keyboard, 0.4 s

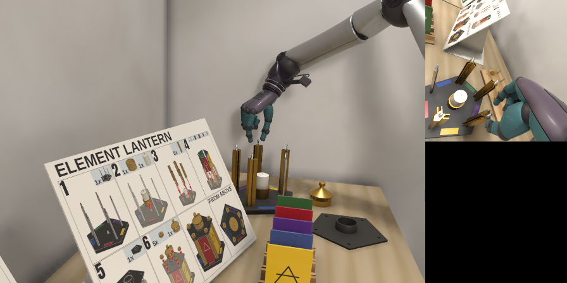R 137 287 1121, -1 100 -1, -84 -1 -55, 16, tips 15 25 125, 15 69 126, 6 43 74, -10 40 66, -21 39 60. Base. Camera 1255, 1 26 97, 100 -3 0

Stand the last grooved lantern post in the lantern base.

> a49 r21 w6 k3 e29 l1
